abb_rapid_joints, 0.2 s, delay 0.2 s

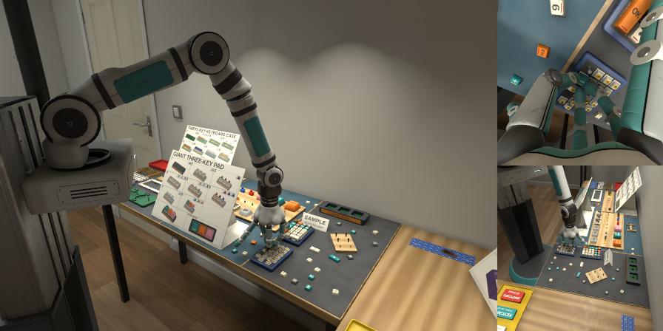R joints -5 61 98 1 21 80, 568 48 39, 0 0 -100, 25 -97 0, 12, tips 0 -14 147, 109 -36 133, 8 12 147, -8 11 146, -108 -35 133. Torso joints 872. Base. Camera 255 -787 644, 26 90 -34, 96 -29 -2
MoveAbsJ [-5.2,60.8,98.1,0.7,21.1,80.2], vmax, fine, tool0;
g_MoveTo 11.9;
Set_thumb [0.0,-13.6,146.6];
Set_index [108.6,-35.6,133.0];
Set_middle [8.2,12.0,146.7];
Set_ring [-8.0,11.2,146.1];
Set_little [-108.3,-34.9,133.4];
Set_torso [871.8];
Set_base [0.0,0.0,0.0];

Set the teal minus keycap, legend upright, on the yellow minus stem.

g_MoveTo 13.6;
Set_thumb [0.0,-14.6,146.6];
Set_index [109.6,-35.5,132.5];
Set_middle [8.2,13.0,146.7];
Set_ring [-8.5,12.2,146.1];
Set_little [-109.3,-35.4,132.9];
